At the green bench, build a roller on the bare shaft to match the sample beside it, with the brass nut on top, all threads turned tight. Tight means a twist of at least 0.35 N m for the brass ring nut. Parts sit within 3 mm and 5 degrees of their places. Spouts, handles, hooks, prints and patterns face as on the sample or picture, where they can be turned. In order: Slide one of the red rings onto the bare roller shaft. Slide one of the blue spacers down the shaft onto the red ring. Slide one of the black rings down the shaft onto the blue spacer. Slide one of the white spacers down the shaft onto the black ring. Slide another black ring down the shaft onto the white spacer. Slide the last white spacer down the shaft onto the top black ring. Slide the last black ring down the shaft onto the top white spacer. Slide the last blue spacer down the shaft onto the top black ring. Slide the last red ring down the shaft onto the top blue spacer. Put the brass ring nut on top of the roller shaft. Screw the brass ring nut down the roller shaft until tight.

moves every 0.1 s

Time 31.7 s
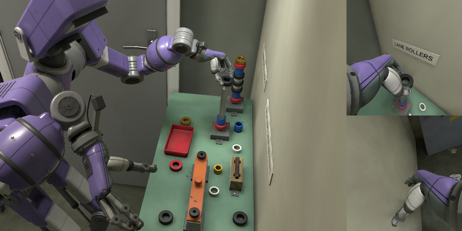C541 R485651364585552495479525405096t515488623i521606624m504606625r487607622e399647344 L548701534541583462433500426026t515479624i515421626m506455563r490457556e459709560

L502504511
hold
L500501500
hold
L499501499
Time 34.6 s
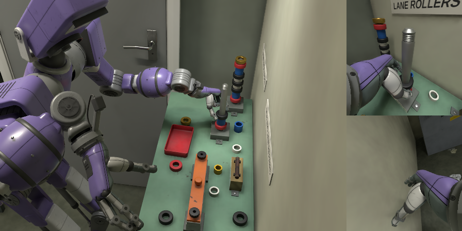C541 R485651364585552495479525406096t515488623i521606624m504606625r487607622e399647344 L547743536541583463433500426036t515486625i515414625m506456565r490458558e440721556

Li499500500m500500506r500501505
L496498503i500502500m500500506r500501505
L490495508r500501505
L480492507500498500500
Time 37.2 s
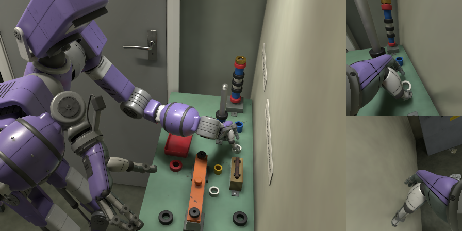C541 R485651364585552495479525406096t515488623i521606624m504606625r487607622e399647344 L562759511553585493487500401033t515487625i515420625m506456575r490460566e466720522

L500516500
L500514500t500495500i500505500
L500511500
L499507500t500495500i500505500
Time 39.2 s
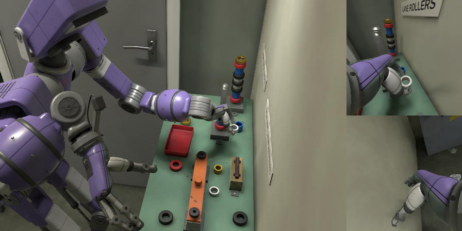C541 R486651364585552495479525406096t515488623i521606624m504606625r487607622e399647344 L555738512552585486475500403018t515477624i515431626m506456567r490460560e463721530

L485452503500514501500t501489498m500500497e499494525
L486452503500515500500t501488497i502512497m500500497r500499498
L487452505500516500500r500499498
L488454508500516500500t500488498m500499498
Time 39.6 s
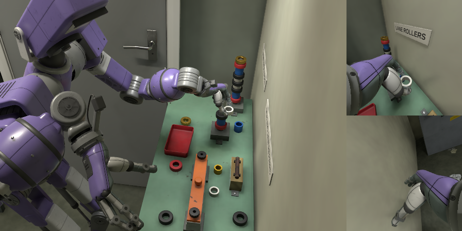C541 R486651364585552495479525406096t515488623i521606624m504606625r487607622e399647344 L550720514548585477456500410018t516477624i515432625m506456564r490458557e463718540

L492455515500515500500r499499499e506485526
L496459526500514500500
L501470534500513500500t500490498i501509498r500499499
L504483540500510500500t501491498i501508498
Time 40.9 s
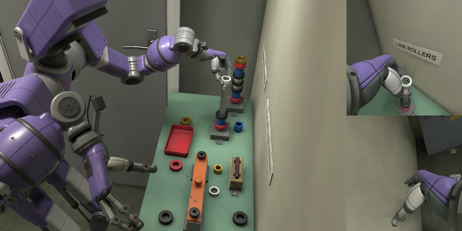C541 R486651364585552495479525406096t515488623i521606624m504606625r487607622e399647344 L548702536540585465433500426019t515477624i515431625m506456566r490458559e459710559

L500512501
L500512500
L500514500
L499519500
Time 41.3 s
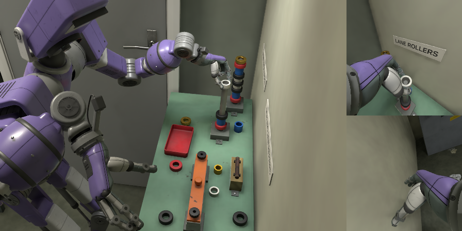C541 R486651364585552495479525406096t515488623i521606624m504606625r487607622e399647344 L548708536540585465433500426019t515477624i515431625m506456566r490458559e456712559

L500527500e486508501
L500536500
L500542500
L500543500
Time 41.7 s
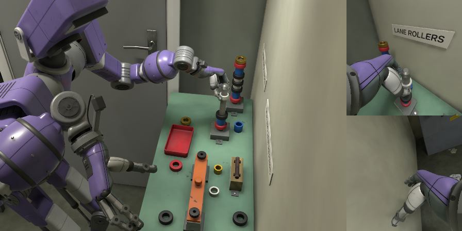C541 R485651364585552495479525406096t515488623i521606624m504606625r487607622e399647344 L548723536539585465433500426019t515477624i515431625m506456566r490458559e449716558

L500540500
L499534500
L499526500
L500515500
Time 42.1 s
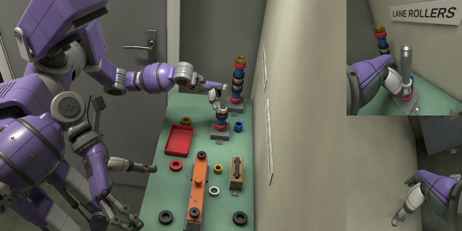C541 R486651364585552495479525406096t515488623i521606624m504606625r487607622e399647344 L548738536539585465433500426019t515477624i515431625m506456566r490458559e443720556

L500507500t500497500i500503500
Lt500501500i500501500
Li500499500
Lt500502500i500498500
Lt500502500i500497500
Lt500503500i500497500
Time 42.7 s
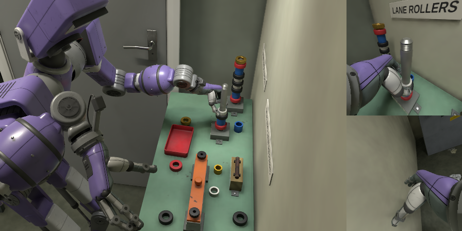C541 R486651364585552495479525406096t515488623i521606624m504606625r487607622e399647344 L548739536539585465433500426022t515479625i515429626m506456566r490458559e442721555

Lt500507500i500492500m500500503r500501503
Lt500506500m500500505r500501505
Lt500504500m500500506r500501505
Lm500500505r500501504
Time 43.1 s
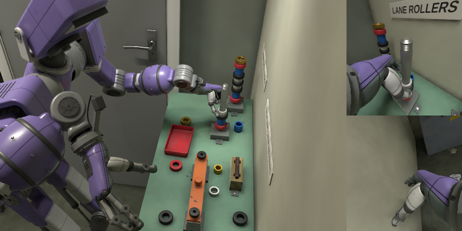C541 R486651364585552495479525406096t515488623i521606624m504606625r487607622e399647344 L548739536539585465433500426032t515486625i515421626m506456571r490459563e442721555

Lr500500503
L493498504
L484497508e486497512
L472497505e475497514
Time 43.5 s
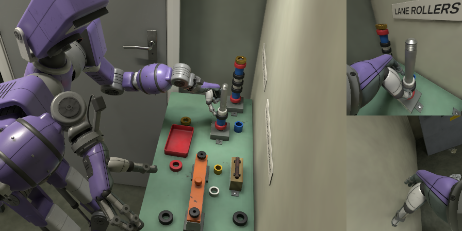C541 R486652363585553495479525406096t515488623i521606624m504606625r487607622e399647344 L546739538540585465433500426032t515486625i515421626m506457574r490459566e439720558

L462497498500501500500
L461498483500503500500
L465502468499505500500t500501500i500499500
L472504459499507501500t500507500i500493500
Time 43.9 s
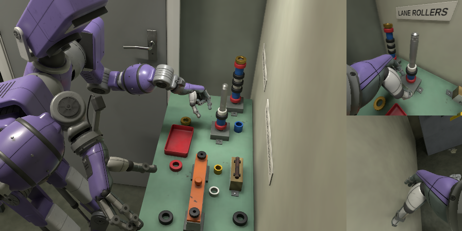C541 R485651364585552495479525406096t515488623i521606624m504606625r487607622e399647344 L529738531539585463430500428032t515486625i515421626m506456574r490459566e426722559

L476505456500508501500
L477506455500509500500i500494500e490506490
L477507455499510500500e490505491
L478507454499511500500e492506489
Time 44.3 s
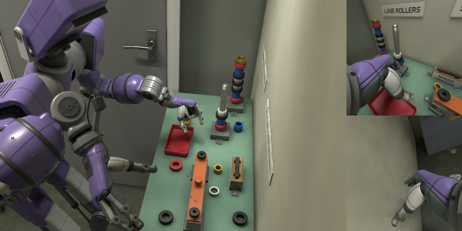C541 R486651364585552495479525406096t515488623i521606624m504606625r487607622e399647344 L518741511533585458421500438042t515492625i515414626m506456574r490459566e421725554

L480507454499512500500
L480508453499512500500
L480509454499511500500
L481510454499511500500e497506486
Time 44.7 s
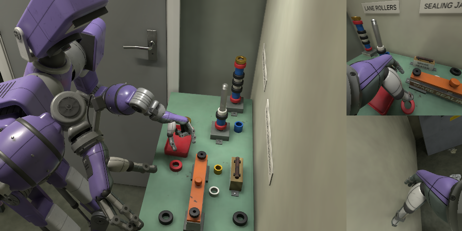C541 R486651364585553495479525406096t515488623i521606624m504606625r487607622e399647344 L509744491526584452412500453043t515493625i515413626m506456574r490459566e418728547

L482510454499512500500
L483510454499512500500
L484510454499511500500
L485509453499510500500
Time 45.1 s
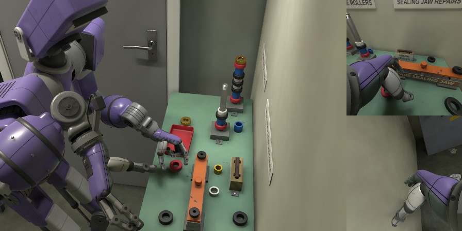C541 R486651364585552495479525406096t515488623i521606624m504606625r487607622e399647344 L501749470517584448405500469043t515493625i515413626m506456574r490459566e418731539

L487509452499510500500e505506477
L489509451499509500500e509506475
L491508450499508500500e519504479
L494508452500506500500e530501484
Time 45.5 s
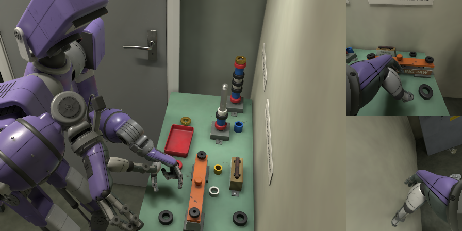C541 R486652364585553495479525406096t515488623i521606624m504606625r487607622e399647344 L496752451510583445402499480043t515493625i515413626m506456574r490459566e422733528

L497509455500505500500e527500481
L498512467e512501481
L499514481499501500500
L499510491
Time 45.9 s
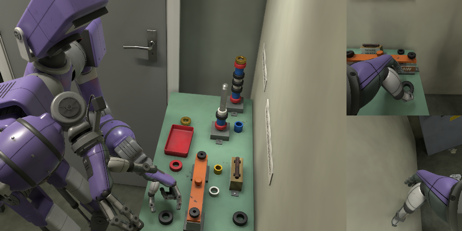C541 R486652363585553495479525406096t515488623i521606624m504606625r487607622e399647344 L494758433507583445401500486043t515493625i515413626m506456574r490459566e429734521

L500503498
hold
hold
L500506500
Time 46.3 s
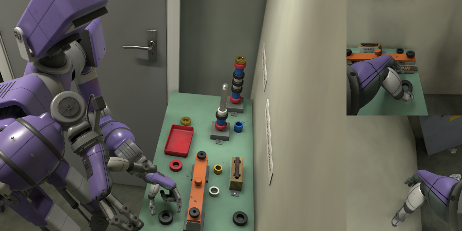C541 R486651364585552495479525406096t515488623i521606624m504606625r487607622e399647344 L494759432507583444401500487043t515493625i515413626m506456574r490459566e429734520

L500513500
L500516500
L500516501t500497500i500501500
L500513501t500495500i500504500
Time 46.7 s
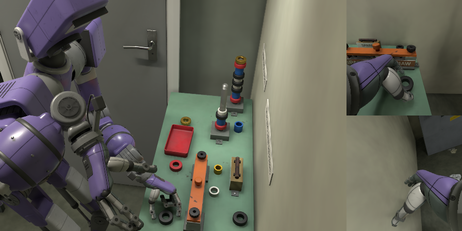C541 R486651364585552495479525406096t515488623i521606624m504606625r487607622e399647344 L494765432507583445401500487041t515491625i515414626m506456574r490459566e428734521

L500509500t500495500
L500504500t500496500
Lt500497500i500504500
L500501500t500497500i500504500
Lt500497500
Lt500497500i500504500
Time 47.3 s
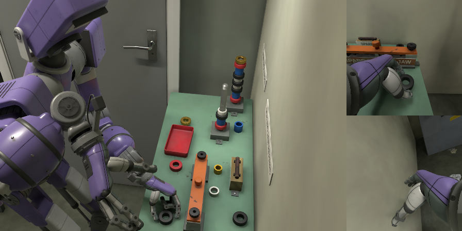C541 R485651364585552495479525406096t515488623i521606624m504606625r487607622e399647344 L495767432507583444401500487034t515486625i515418626m506456574r490459566e427734521

Lt500496500i500505500
hold
Lt500496500i500505500
L500499500t500496500i500505500
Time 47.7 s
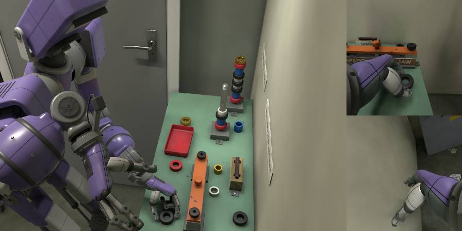C541 R485651364585552495479525406096t515488623i521606624m504606625r487607622e399647344 L495767432507583444401500487029t516483625i515422626m506456574r490459566e427734521

L500491502t499500500i500502500
L502480507t500496499i500505499r500500499e506499507
L506471518t500491498i500509498m500500497r500500497e509498515
L509467528t501487498i501511498e509497522
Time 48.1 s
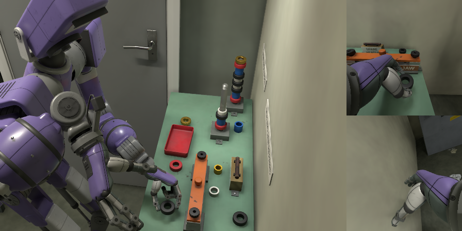C541 R486651363585552495479525406096t515488623i521606624m504606625r487607622e399647344 L496757438507583444401500486027t515482624i515424625m506456572r490459564e429733524

L512467536500499500500t501488498m500500497r500500497e510495527
L514470541500498500500t501488498i502512498m500500497r500500497e509494529
L516472544500496500500m500500497e508493529
L517474544500494500500m500500497r500500497e508492527
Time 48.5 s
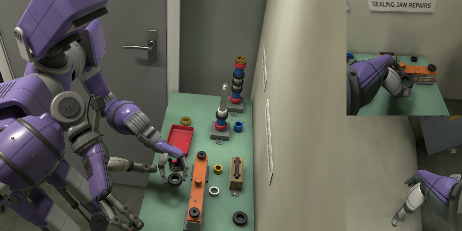C541 R486651364585552495479525406096t515488623i521606624m504606625r487607622e399647344 L503744456510583445402500482027t516482624i516424625m506456569r490459561e433731536

L519474542500493500500m500500497r500499497e510491524
L521474541501493500500e511490521
L522474540501492500500m500500497r500499497e512490518
L522474539500492500500e513490517
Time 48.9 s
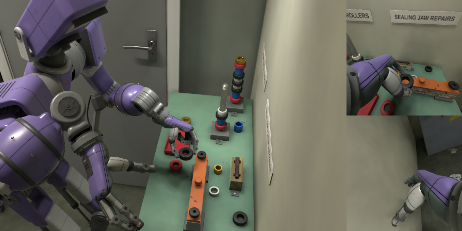C541 R486651364585552495479525406096t515488623i521606624m504606625r487607622e399647344 L512732475516583447404500471027t516482624i516424625m506456565r490458557e437726546

L523473540500491500500e514490516
L523473539500491500500m500499498r500499499e515489514
L523473538500491500500e515488513
L524473540501490500500e515487513
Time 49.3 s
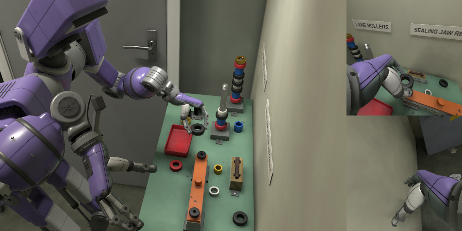C541 R485651364585552495479525406096t515488623i521606624m504606625r487607622e399647344 L522720492524583449409500458027t516482624i516424625m506455563r490457556e444722553

L523473541501491500500e515486513
L522473540500491500500e514486513
L522474541500491500500e514485513
L523474541501492500500
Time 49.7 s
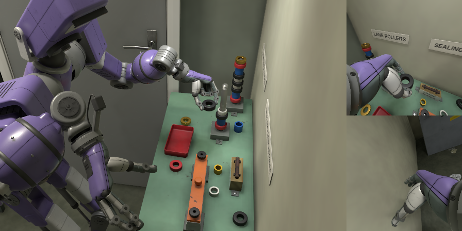C541 R486651364585552495479525406096t515488623i521606624m504606625r487607622e399647344 L532708510530583453416500446027t516482624i516424625m506455563r490457556e450715559

L524476540501493500500
L526477541500493499500
L525486541500495499500
L525494540500496500500
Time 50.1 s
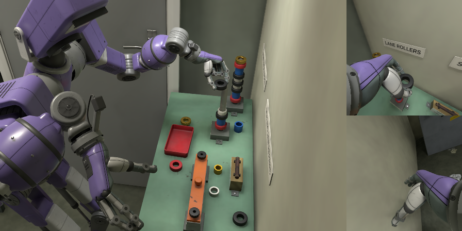C541 R486651363585552495479525406096t515488623i521606624m504606625r487607622e399647344 L542701527534583455420500440027t516482624i516424625m506455563r490457556e455709564

L520502531
L513505520
L506504510
hold
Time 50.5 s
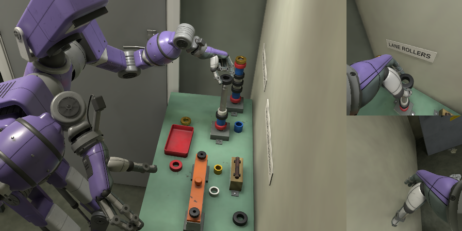C541 R486651364585552495479525406096t515488623i521606624m504606625r487607622e399647344 L548702536534583456421500438027t516482624i516424625m506455563r490457556e455707566

L500501500
hold
hold
L499504499
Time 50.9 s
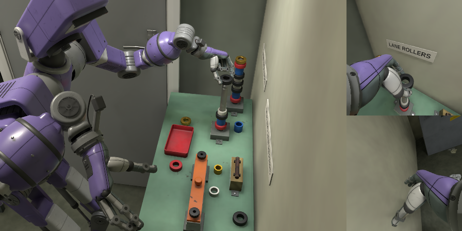C541 R486651364585552495479525406096t515488623i521606624m504606625r487607622e399647344 L549702537534583456422500438027t516482624i516424625m506455563r490457556e455707566

L499509498
L499511499
L499512500
L500514500
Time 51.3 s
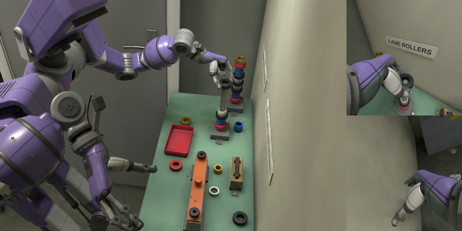C541 R486651364585552495479525406096t515488623i521606624m504606625r487607622e399647344 L548707536534583456422500438027t516482624i516424625m506455563r490457556e453709565

L500518500
L500526500
L500535500
L500539500e483511497
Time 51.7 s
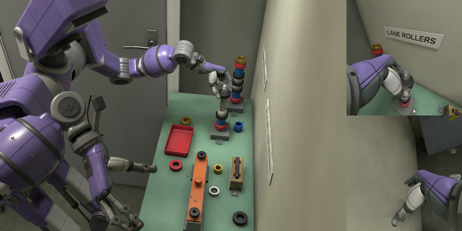C541 R486651364585552495479525406096t515488623i521606624m504606625r487607622e399647344 L548718536534583456421500438027t516482624i516424625m506455563r490457556e448713563

L500539500
L500533500
L500525500
L500518500
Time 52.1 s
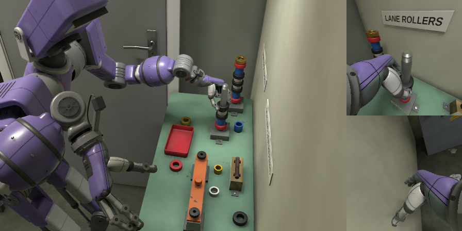C541 R486651364585552495479525406096t515488623i521606624m504606625r487607622e399647344 L548734536534583456421500438027t516482624i516424625m506455563r490457556e443717561

L500511500t501491499i500508499
Lt500497500i500503500
Lt500501500i500499500
Lt499501500i500499500
L500500500t499502500i500498500
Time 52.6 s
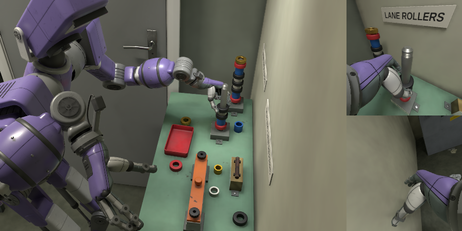C541 R485651364585552495479525406096t515488623i521606624m504606625r487607622e399647344 L548735536534583456421500438029t516483624i515422625m506455563r490457556e442717561

Lt499502500i500498500
Lt500506500i500494500m500500502r500501502
Lt500508500i500493500m500501506r500501505
Lt500506500r500501505
Lm500500506r500501505
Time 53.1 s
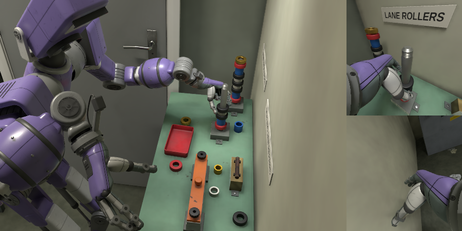C541 R486651364585552495479525406096t515488623i521606624m504606625r487607622e399647344 L548735536534583456421500438039t515490624i515416625m506456567r490458559e442717561

L498498502m500500506r500501505
L492494508r500501505
L483489512500501500500
L471484509500503499500
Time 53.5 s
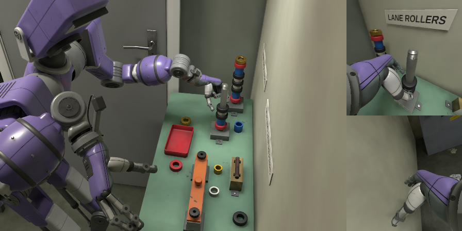C541 R486652363585553495479525406096t515488623i521606624m504606625r487607622e399647344 L544733539534583456421500438041t515492624i515414625m506456574r490460566e438716564

L465483499501507499500m500500501
L467486486502512500500
L474491475503516500500
L484497470503517499500
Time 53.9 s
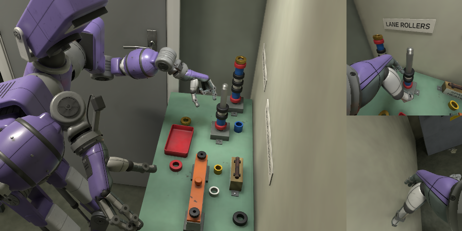C541 R485651364585552495479525406096t515488623i521606624m504606625r487607622e399647344 L530727534528584454412503452041t515492624i515414625m506456574r490460566e428713570

L493500468503518499500
L500501470502518499500
L505501471502518499500
L507501473503517499500
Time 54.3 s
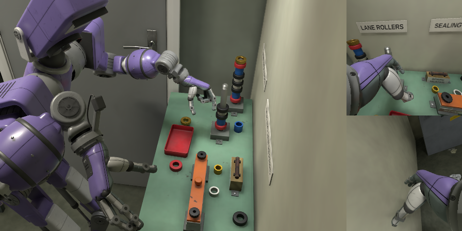C541 R485651364585552495479525406096t515488623i521606624m504606625r487607622e399647344 L529727520516586452403506478041t515492624i515414625m506456574r490460566e433710572

L508499475503517499500t500496500i500505500
L509498476502517499500
L509497476502517499500t500496500
L508495476503517499500i500503500
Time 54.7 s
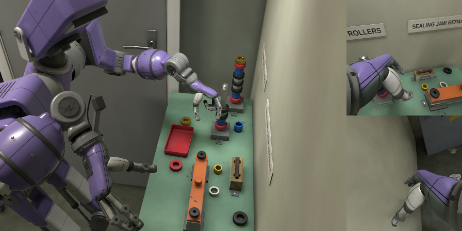C541 R485651364585552495479525406096t515488623i521606624m504606625r487607622e399647344 L532727509505588453400508504036t515488624i515419625m506456574r490460566e444708571

L508494477503517499500t500501500i500501500
L508494476502517499500t500499500i500502500
L507495476502517499500t500494500i500506500m500500498r500500499
L506497477503517499500t500499500i500501500m499500500r500501500
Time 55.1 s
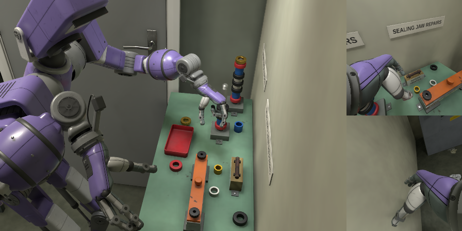C541 R486651364585553495479525406096t515488623i521606624m504606625r487607622e399647344 L535724499494590457405508530033t515487624i515422625m506456574r490460566e455706567

L505498476503517498500i500498500m499500500
L504500476503517498500t500502500m500500501r500500501
L504502475503517499500
L504505475503517499500
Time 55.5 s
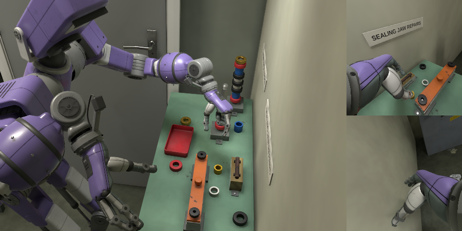C541 R485651364585552495479525406096t515488623i521606624m504606625r487607622e399647344 L537724488485592464417508555033t515487624i515420625m506456574r490460566e466705559

L503508476502516499500
L502511477502516499500
L501514477503517499500
L501516478503517498500
